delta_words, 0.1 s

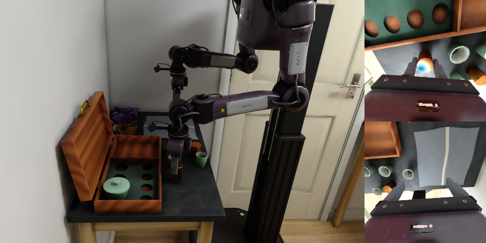R -2 433 1160, 0 100 0, -8 0 100, 110. L 11 542 809, 0 100 0, 18 0 98, 42. Base. Camera 600, 3 41 91, 100 -6 0

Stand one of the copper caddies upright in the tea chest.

R right 0 tipaway 0 L up 26 away 1 tipaway 0 close 5
